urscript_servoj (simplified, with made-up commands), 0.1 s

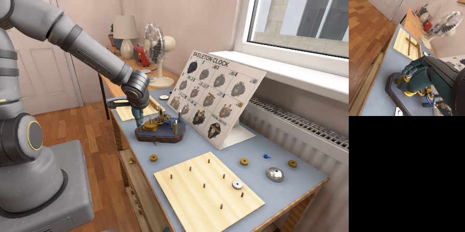R joints 103 -14 105 131 68 50 -111, 383 131 66, 0 0 -100, 38 92 0, 25, tips 12 20 105, 20 58 105, 5 58 105. Torso joints 449. Base. Camera 220 -437 428, 42 76 -50, 88 -48 1
servoj([1.7949, -0.2375, 1.8326, 2.2844, 1.1818, 0.8772, -1.9428])
rq_move(176)
set_thumb([0.012, 0.020, 0.105])
set_index([0.020, 0.058, 0.105])
set_middle([0.005, 0.058, 0.105])
set_torso([0.449])
set_base([0.000, 0.000, 0.0000])

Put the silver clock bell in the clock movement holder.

servoj([1.5914, 0.0009, 1.6831, 2.2584, 0.8754, 0.7643, -1.7000])
